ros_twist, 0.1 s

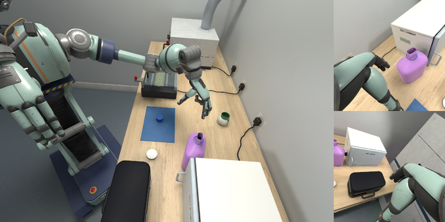R 454 10 399, 0 0 -100, 100 0 0, 96, tips 15 -12 123, 21 106 124, 4 106 125, -13 107 122. L 568 446 228, -8 -29 -95, -91 -36 19, 96, tips 15 12 123, 24 -105 124, 6 -106 125, -10 -40 66. Camera 804 54 697, -47 48 -74, 67 74 5

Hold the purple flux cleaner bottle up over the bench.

right_twist: {linear: {x: 0.000, y: 0.000, z: 0.000}, angular: {x: 0.00, y: 0.00, z: 0.00}}
right_gripper: {position: 0.096}
right_thumb: {thumb_x: 0.000, thumb_y: 0.000, thumb_z: 0.000}
right_index: {index_x: 0.000, index_y: 0.000, index_z: 0.000}
right_middle: {middle_x: 0.000, middle_y: 0.000, middle_z: 0.000}
right_ring: {ring_x: 0.000, ring_y: 0.000, ring_z: 0.000}
left_twist: {linear: {x: 0.128, y: -0.104, z: -0.001}, angular: {x: 0.21, y: 0.05, z: 0.12}}
left_gripper: {position: 0.096}
left_thumb: {thumb_x: 0.000, thumb_y: 0.000, thumb_z: 0.000}
left_index: {index_x: 0.000, index_y: 0.000, index_z: 0.000}
left_middle: {middle_x: 0.000, middle_y: 0.000, middle_z: 0.000}
left_ring: {ring_x: 0.000, ring_y: 0.000, ring_z: 0.000}
